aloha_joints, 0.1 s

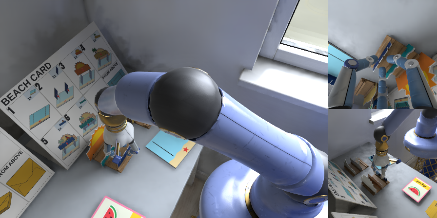R joints -48 44 -36 106 37 42 -27, 490 157 54, 1 -1 -100, 95 31 1, 24, tips 0 -20 146, 17 10 146, -18 10 146. Torso joints 542. Camera 112 352 796, 43 -43 -79, -71 -70 0
[-0.841, 0.769, -0.635, 1.847, 0.640, 0.735, -0.464, 0.17, 0.000, -0.020, 0.146, 0.017, 0.010, 0.146, -0.018, 0.010, 0.146, 0.542]

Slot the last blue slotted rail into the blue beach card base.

[-0.839, 0.792, -0.631, 1.854, 0.672, 0.713, -0.491, 0.13, 0.000, -0.017, 0.146, 0.015, 0.009, 0.146, -0.014, 0.009, 0.146, 0.541]
